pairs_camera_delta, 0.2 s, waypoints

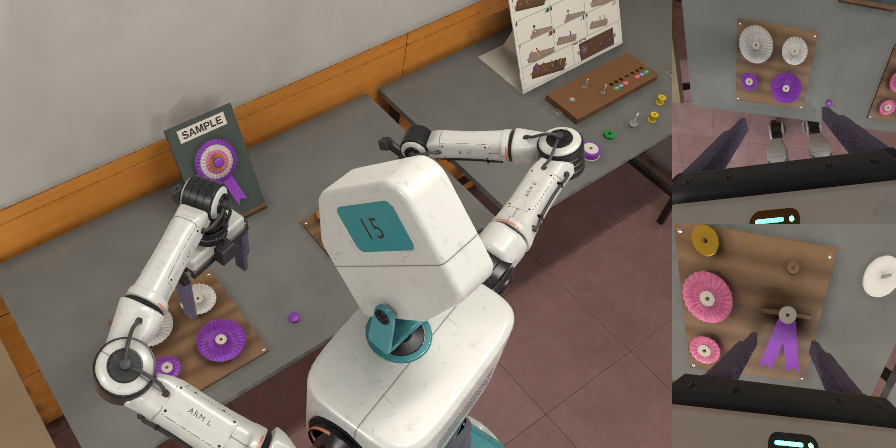R 159 -10 1830, -5 62 78, 81 -43 39, 90. L -223 117 1440, -4 62 79, 61 -60 51, 128. Base. Camera 2251, 4 -62 -79

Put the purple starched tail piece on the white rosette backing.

R: position x=-1 y=+0 z=+1 rotation rx=+0.1 ry=+0.0 rz=+0.0 grip=-15 | base forward=+0 left=+0 turn_left=+0.0
